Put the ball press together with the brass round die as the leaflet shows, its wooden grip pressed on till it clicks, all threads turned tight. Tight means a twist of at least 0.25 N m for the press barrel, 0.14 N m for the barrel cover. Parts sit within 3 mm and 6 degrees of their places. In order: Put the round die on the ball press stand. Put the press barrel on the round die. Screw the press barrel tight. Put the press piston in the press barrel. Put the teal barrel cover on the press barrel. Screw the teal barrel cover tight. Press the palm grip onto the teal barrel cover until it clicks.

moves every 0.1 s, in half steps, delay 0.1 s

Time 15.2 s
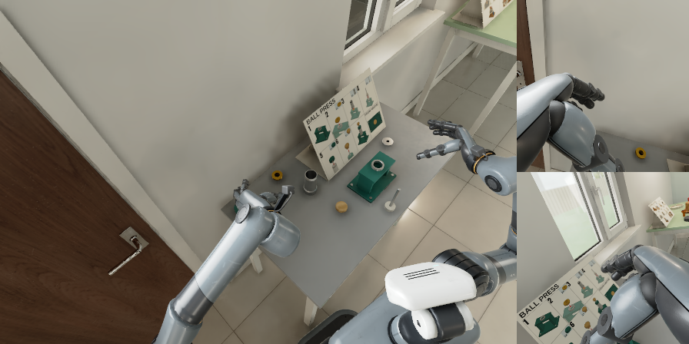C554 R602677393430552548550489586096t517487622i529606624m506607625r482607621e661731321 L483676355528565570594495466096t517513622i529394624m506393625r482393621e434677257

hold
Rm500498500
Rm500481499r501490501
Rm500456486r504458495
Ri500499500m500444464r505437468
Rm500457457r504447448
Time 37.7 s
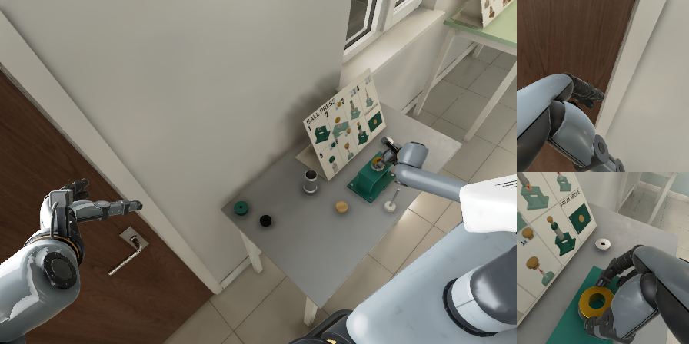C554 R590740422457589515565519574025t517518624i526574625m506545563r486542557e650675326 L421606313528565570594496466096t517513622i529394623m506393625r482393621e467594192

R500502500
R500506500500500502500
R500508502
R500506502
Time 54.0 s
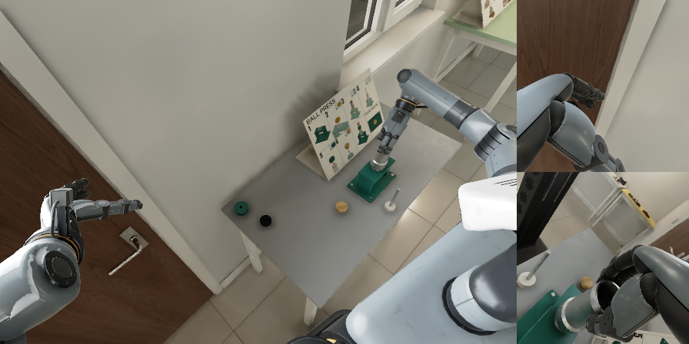C554 R591720424486599497441489420040t517520624i526577624m506578625r486543556e629655365 L421606314528566570594495466096t517513622i529394623m506393625r482393621e467594192

R493500494506500491500
R491500492506500491500
R491500494506500493500
R495502497503500495500
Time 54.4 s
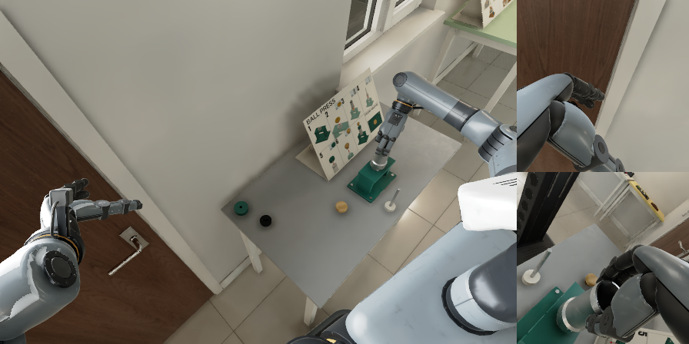C554 R589720424493600501441496420040t517520624i526577624m506578625r486543556e631655364 L421606314528566570594495466096t517513622i529394623m506393625r482393621e467594192

R498506498
R498508498500500498500
R500510498
R504498501500500502500
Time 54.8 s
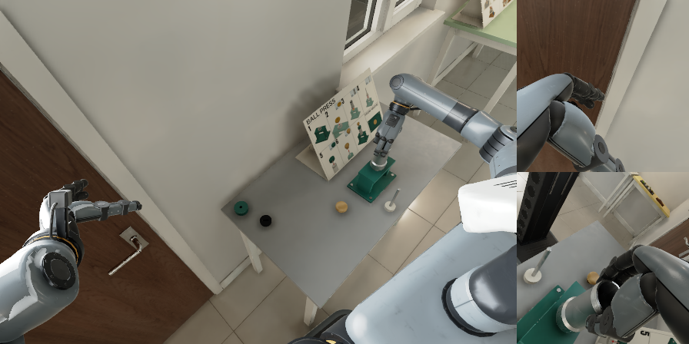C554 R588721423496600502441499420040t517520624i526577624m506578625r486543556e631655364 L421606313528565570594495466096t517513622i529394623m506393625r482393621e467594192

hold
hold
R500494500500500500500
hold
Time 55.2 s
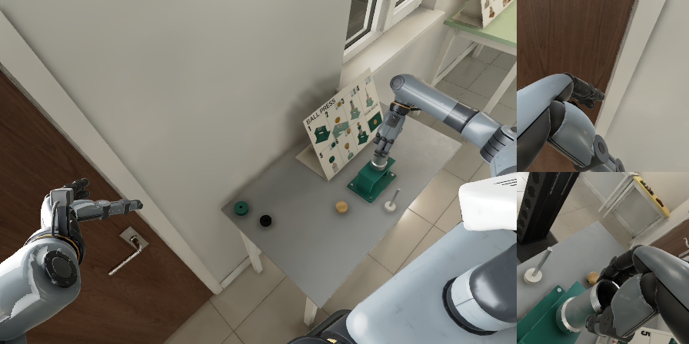C554 R589721423495600502441499419040t517521624i526577624m506578625r486543556e632655364 L421606314528566570594496466096t517513622i529394623m506393625r482393621e467594192

hold
R502496500500516500500t503530491i499483497m500484495
R502496500500538500500t503531490
R500496500500566500500i499482497m500483495
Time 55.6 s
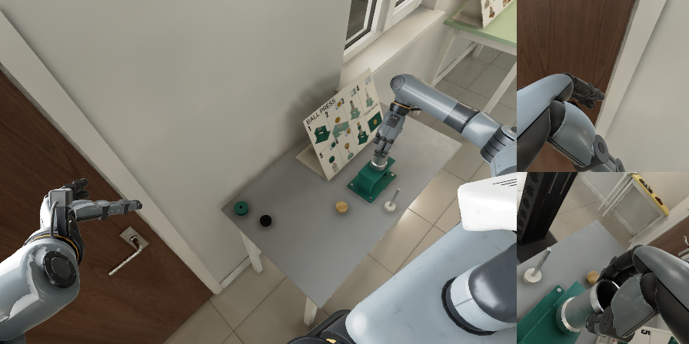C554 R589721423495600502437499422040t517521624i526577624m506578625r486543556e633655363 L421606313528566570594495466096t517513622i529394623m506393625r482393621e467594192

R500496500500588500500
R500496500500600500500
R500498502500604500500e574466440
R502498502502598500500
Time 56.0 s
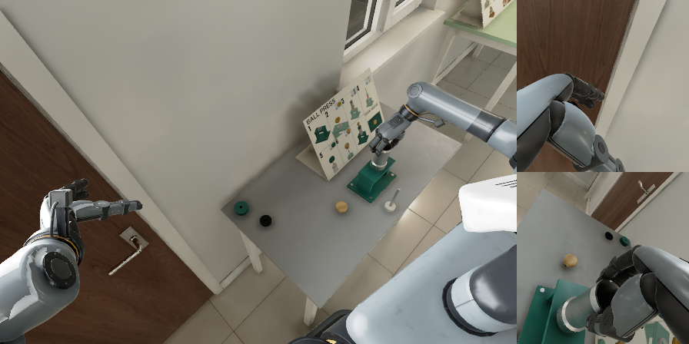C554 R589721423498600504404500470040t517521623i526577625m506578625r486543556e646653353 L421606313528565570594495466096t517513622i529394623m506393625r482393621e467594192

R501498504502592500500
R501498504502586500500
R501498504502576500500e526468475
R501498506502570500500e517514469
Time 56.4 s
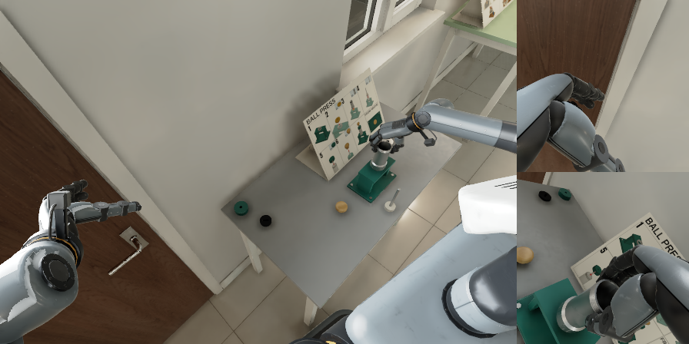C554 R588721423502600504408500538040t518521624i526577625m506578625r486543556e657643344 L421606313528565570594495466096t517513622i529394623m506393625r482393621e467594192

R499498506502574500500
R501498506502580500500
R501496506502586498500
R502496509502594498500
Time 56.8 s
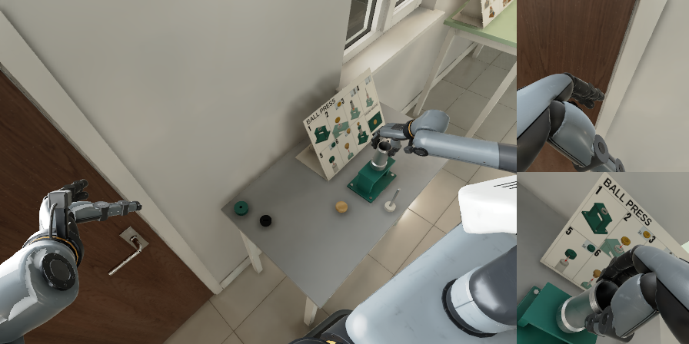C554 R588721422503600503441500581040t519520624i526577625m506577625r486543556e659652336 L421606313528565570594495466096t517513622i529394623m506393625r482393621e467594192

R502496509502600498500
R504496509500602498500t501533490m500486495
R504496509500602498500
R504496509501604496500
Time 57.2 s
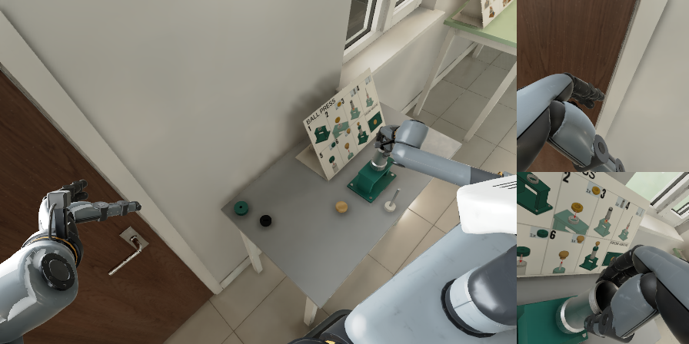C554 R588722423504600500509500600040t518519624i526575625m506576625r486543556e648673333 L421606313528565570594495466096t517513622i529394623m506393625r482393621e467594192

R507496507501602496500i499486497e404548541
R507494507501602496500e401536543
R507494506501592496500e408526538
R507494504501564496500
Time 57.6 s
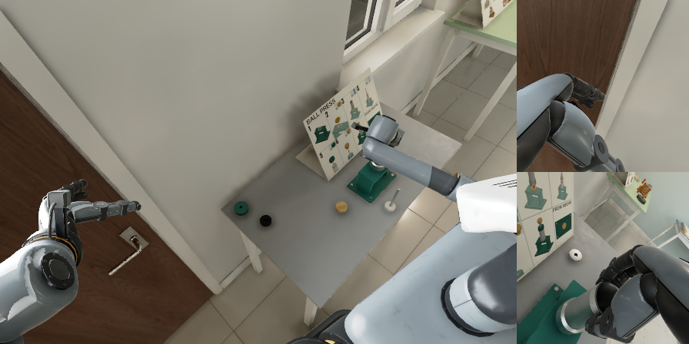C554 R588722423503600497575500566040t516518624i526574625m506575624r486543556e628684340 L420606313528565570594495466096t517513622i529394623m506393625r482393621e467594192

R505492505500540498500e448512514
R507490507502532498500e411536486
R507490506502532498500e383542474
R507490504500532498500e391526482
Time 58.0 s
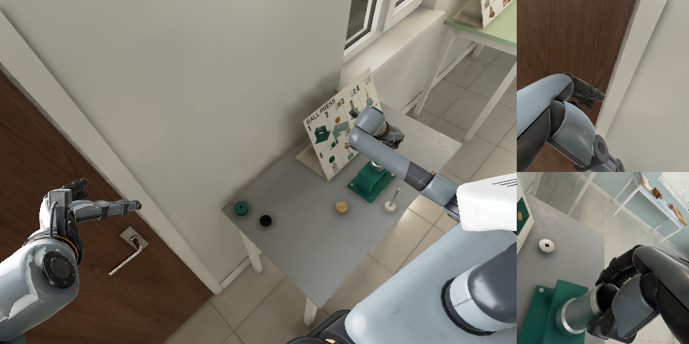C554 R588722424501600496594500535040t514518624i526573625m506576624r486543556e612690342 L421606313528566570594495466096t517513622i529394623m506393625r482393621e467594192

R507492504501530496500t507535489e409508493
R506492501501524496500e435500499
Re469496502
hold
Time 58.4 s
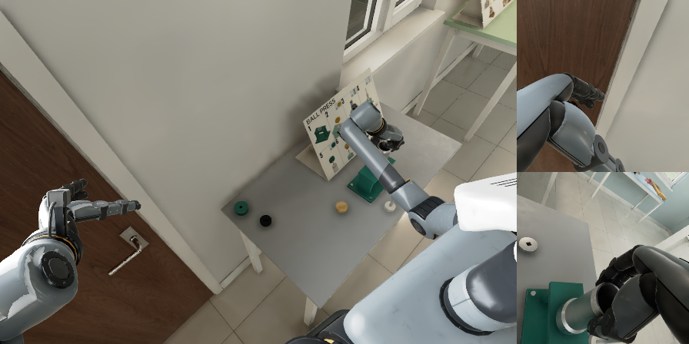C554 R588722423501600495599500514040t514518624i526574625m506576624r486543556e593693339 L420606313528565570594495466096t517513622i529394623m506393625r482393621e467594192

hold
R505492503500502498500t507535489
hold
hold
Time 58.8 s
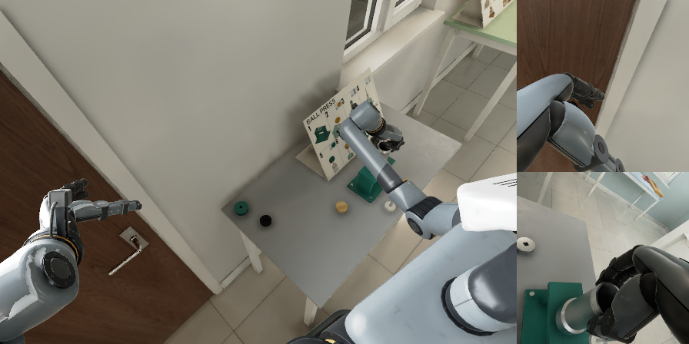C554 R588722423501600494599500513040t515518624i526574625m506576624r486543556e592693339 L421606313528565570594495466096t517513622i529394623m506393625r482393621e467594192

R505494503502498498500t504520496i500493499m500492498
R505496503t500502500i500499500m500499500
R505496503500496498500t499499500i500501500m500501500
R505496503500488498500t500499500i500502500m500502500
